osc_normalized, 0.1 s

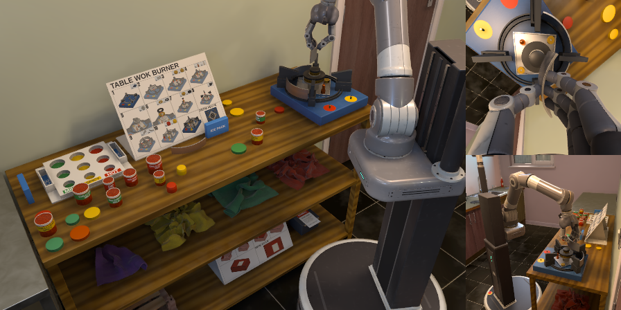R 140 -638 237, 16 -6 -99, 94 -29 17, 0, tips 0 -14 175, 30 11 178, 0 7 177, -30 13 178. Base. Camera 619 1108 1010, -5 -80 -60, -100 9 -4

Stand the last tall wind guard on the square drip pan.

[-0.084, -0.009, -0.018, 0.009, -0.002, 0.189, 1.00, 0.000, 0.000, 0.000, 0.000, 0.000, 0.000, 0.000, 0.000, 0.000, 0.000, 0.000, 0.000, 0.000, 0.000, 0.000]
